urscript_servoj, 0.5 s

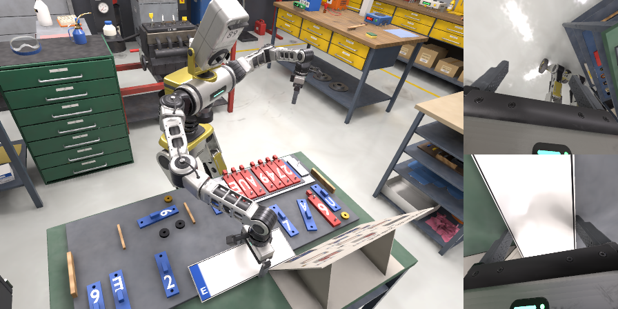R joints 77 44 -76 47 -98 91 121, 547 -419 20, -6 4 -100, -87 49 7, 109. L joints 143 89 -123 118 101 -107 44, 319 398 184, 0 0 -100, 24 -97 0, 110. Torso joints 388. Base. Camera 716 -914 860, -38 68 -63, 84 54 7
servoj([1.3475, 0.7727, -1.3319, 0.8191, -1.7052, 1.5831, 2.1180]) # right
rq_move(3) # right
servoj([2.5000, 1.5487, -2.1464, 2.0517, 1.7594, -1.8737, 0.7734]) # left
rq_move(0) # left
set_torso([0.388])
set_base([0.000, 0.000, 0.0000])

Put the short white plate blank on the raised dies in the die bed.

servoj([1.4749, 0.8465, -1.3487, 1.0532, -1.6612, 1.7264, 2.1758]) # right
rq_move(20) # right
servoj([2.5008, 1.5489, -2.1455, 2.0511, 1.7601, -1.8752, 0.7730]) # left
set_base([0.000, 0.000, 0.0001])
